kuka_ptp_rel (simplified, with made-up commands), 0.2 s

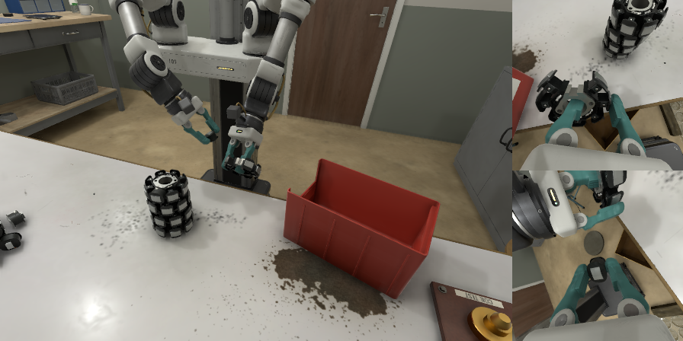R joints -8 62 30 78 22 42 -57, 457 170 866, -20 62 -76, 84 -29 -46, 23. L joints 46 52 29 118 -16 -24 -45, 520 264 832, 71 -10 -70, -36 -90 -24, 29. Torso joints 647. Camera 1009 463 1183, -79 -23 -57, -31 95 4

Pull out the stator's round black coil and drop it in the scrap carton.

R: PTP_REL {A1 -1.72, A2 1.87, A3 -0.31, A4 0.60, A5 -0.29, A6 -4.47, A7 -0.25}
R: GRIP(0.0)
L: PTP_REL {A1 1.51, A2 -2.76, A3 0.72, A4 -3.34, A5 3.34, A6 8.97, A7 4.00}
L: GRIP(1.0)
